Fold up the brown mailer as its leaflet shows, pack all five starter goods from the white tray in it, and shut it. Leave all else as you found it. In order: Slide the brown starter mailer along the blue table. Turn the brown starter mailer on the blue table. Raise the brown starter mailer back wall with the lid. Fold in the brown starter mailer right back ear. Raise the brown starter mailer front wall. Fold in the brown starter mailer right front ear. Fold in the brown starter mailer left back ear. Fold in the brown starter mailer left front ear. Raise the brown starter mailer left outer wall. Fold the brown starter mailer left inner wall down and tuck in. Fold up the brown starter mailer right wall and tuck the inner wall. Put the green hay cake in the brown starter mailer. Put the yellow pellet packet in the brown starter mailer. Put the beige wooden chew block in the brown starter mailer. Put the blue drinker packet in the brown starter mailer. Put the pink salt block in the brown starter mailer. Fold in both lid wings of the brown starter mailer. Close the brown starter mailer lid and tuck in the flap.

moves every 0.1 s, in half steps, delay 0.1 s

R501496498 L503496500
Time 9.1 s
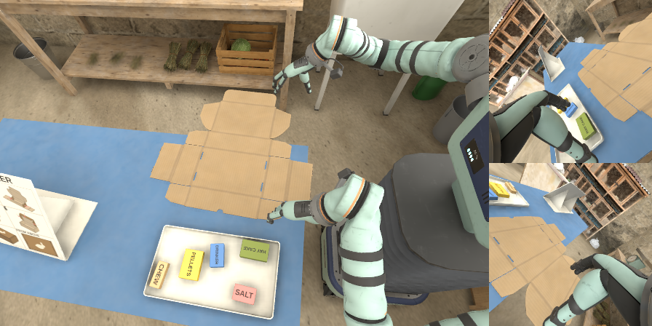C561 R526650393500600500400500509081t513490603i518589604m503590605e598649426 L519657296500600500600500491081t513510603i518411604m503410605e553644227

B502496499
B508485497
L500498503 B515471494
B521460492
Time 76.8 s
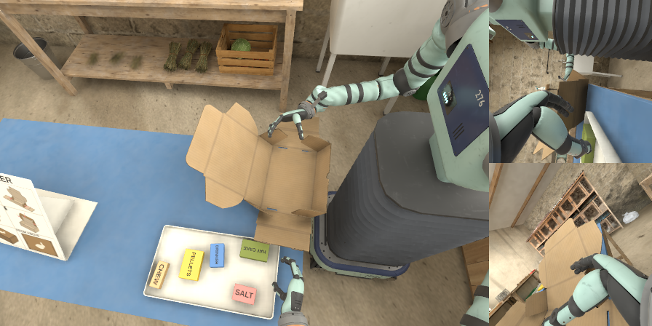C561 R522679373479504402402506521081t513489603i518589604m505591605e626672421 L511691273458569559454540421055t513494605i518427605m503427605e560613222

R514506498500500503500 L494458572
R522504494m497498500 L493444562504504498500
R529504491497500498500m496498500 L488446553513510492500
R529504491498500493500 L490456557514512491500
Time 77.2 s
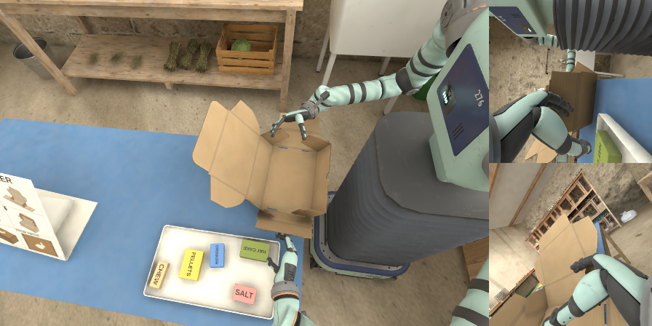C561 R526680372479504402402504521081t513489603i518589604m507590605e630672420 L509683287460568561452541423055t513494605i518427605m503427605e556608224

R528504493497500490500m495499500 L493466562509508492500
R525506493496498489500m494499500 L496474562501502496500
R525506493496498489500 L501480556494496501500
R524506495496500489500m494501500 L506486549490492503500m500499500
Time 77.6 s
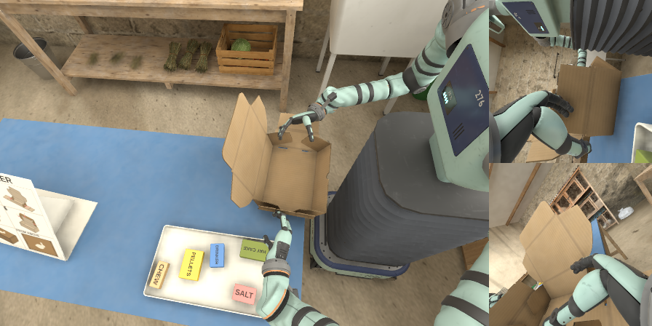C561 R531680370479504402403510521081t513489603i518589604m506588605e635671422 L507677300466567566451547427055t513494605i518427605m503427605e553607227

R518506496497500490500m493502500 L507490540488490503500
R514510498500498500500 L506492522
R508514499502498511500m494503500 L502496507497498500500
R504510498500500510500
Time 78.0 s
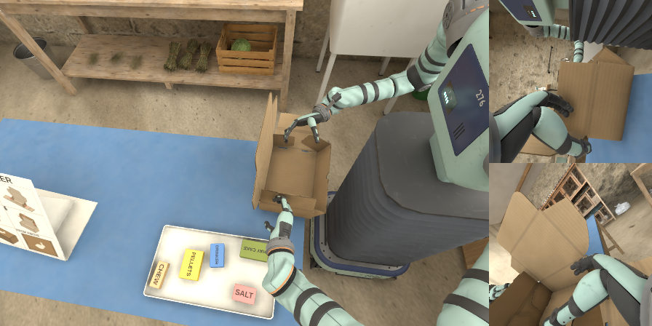C561 R535682370479504402403511521081t513489603i518589604m503587606e638671420 L509676307462571559454541421055t513494605i518427605m503427605e553605227

Rm495503499
R502504501m495503499
hold
Rm495503499
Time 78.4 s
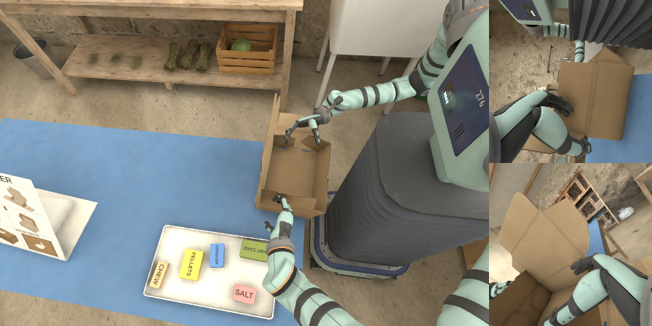C561 R535682369479504402403507521081t513489603i518589604m503589606e638671418 L508676307462571559454541421055t513494605i518427605m503427605e553605227

R500504503
Rm495503498 L500498503
Rt499500500 L499498504m501499500
hold
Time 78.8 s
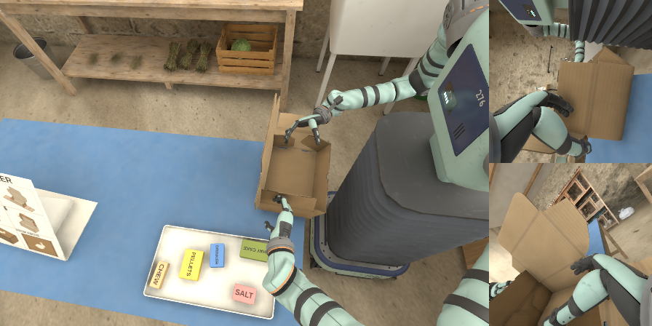C561 R535682369479504402403507521081t513489603i518589604m503589605e638671418 L508676307462571559454541421055t513494605i518427605m503427605e552605227

Rm496504499
Rt498500500 Lm500499500
hold
Rt498501500
Rt499504501i500492501m498497499
R502506501500502497500t499509501i500486501m500491500
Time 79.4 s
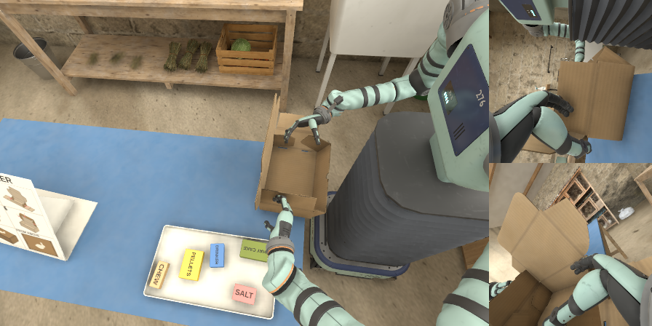C561 R535682369479504402403507521081t513490603i518587604m504589605e638671418 L508676307462571559454541421055t513494605i518427605m504427605e552605227

R503508500t500514501i500485501m500488500
R501506498498500499500t499514500i500487500m499487500
R500504500499500502500t498512500i500487500m498488500 Lm499500500
R500504500t497512500i500489500m497488500
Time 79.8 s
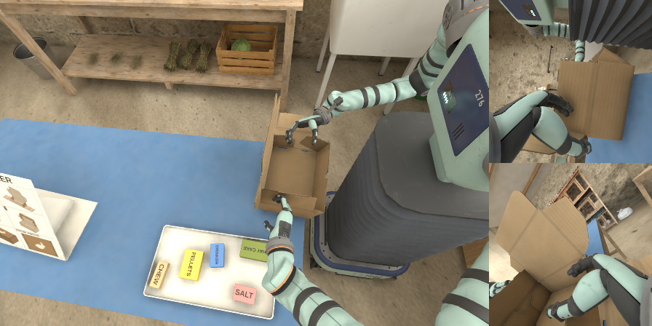C561 R534683369478504403403507522054t516506605i518569605m506576605e638672417 L508676307462571559454541421055t513494605i518427605m504426605e552605227

R500504500499500502500t497506500i500495500m498488500 L502496501
Rt497505500i500497500m498489500
R500504500500500503500t497503500m498495500
R500504500499500504500t497503500m498496500
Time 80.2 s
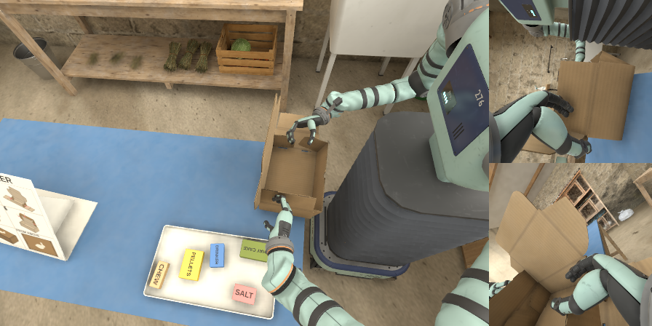C561 R534683369478504403403505522038t516513605i518563605m505565605e638672416 L508676307462571559454541421055t513494605i518427605m503427605e552605227

R498504499499500504500i500498500m498499500
R498506499500500503500t498517496i499488498m499493499
R500506500499500504500t500529490i499481494m499489497
R499506502501500506500t500526491i499485495 Lm501500500
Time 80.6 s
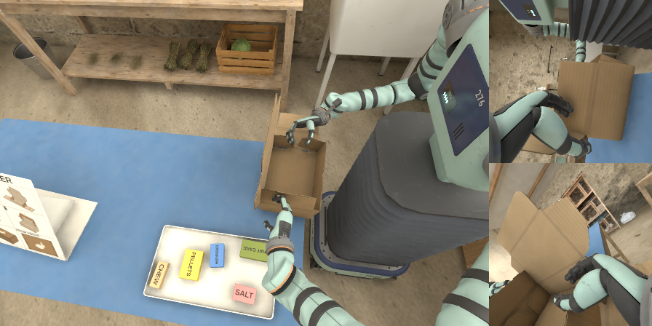C561 R533684369478504403403502522015t516528602i517552603m505560604e637673414 L508676307462571559454541421055t513494605i518427605m503427605e552605227

R497506500501500506500t499508497i500497499m499496499
R497506500500500507500t498493504i500506503m499501501
R497506500501500508500t498488505i501508503m498504502e493500490 L501496508
R497506500500500510500t497487504i501508502e491500496 L501494528500502500500
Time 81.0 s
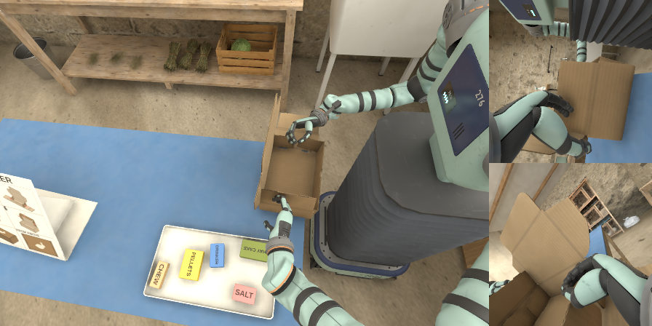C561 R532684369478504403403496522005t516536600i517551603m505555603e636673412 L508676307462571559454541421055t513494605i518427605m504427605e552605227

R497508500502500511500t497487503i501506501m498505501 L503496547499502502500
R496510502502500511500t496489502i500505501e492504491 L506500549494498501500
R498510503500500510500t495489502e493502492 L509504544492494501500
Rt494490502 L511510536490494503500i500495500
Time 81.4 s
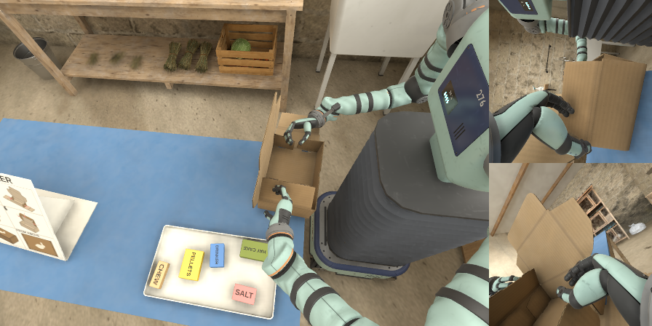C561 R531685369478504403403487522017t519529603i518559605m504558604e634673412 L509677316461573556455538419053t513494605i517431605m504427605e549606231

Rt494490502i500502500m499503501 L511514528490494503500i500494500
R503506502499502502500t493490501 L511516523489494502500i501493500
Rm499503501 L507516518489492502500
L506516512488490503500i501495500
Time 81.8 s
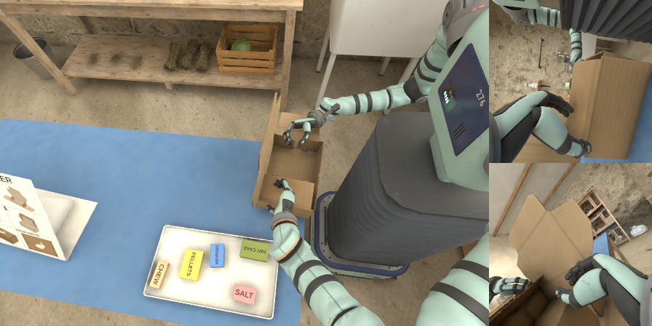C561 R530685369477504403403487522020t519527603i518561605m504559605e634673411 L510680321457576549458531415055t513494605i517427605m504427605e548608232

Rt494490501 L507516508485490504500
L508516509485490504500
L507516510488490503500
L505508506492494501500i501500500
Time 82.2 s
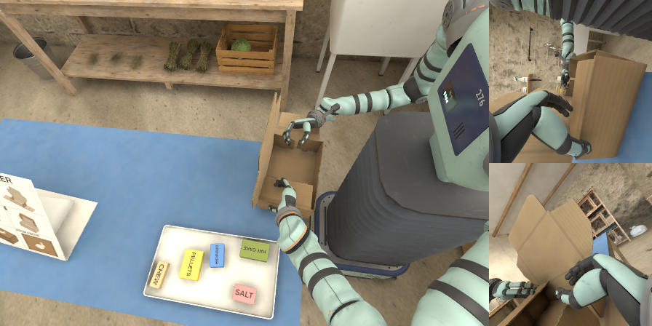C561 R530685369477504403403487522020t519527603i518561605m505559605e634673411 L511684322452579538464522409056t513494605i517424605m504427605e548609233

Li501501500
Li501502500
Ri500501500 Li501503500
L500502500497500500500t500496500i501504500m500504500
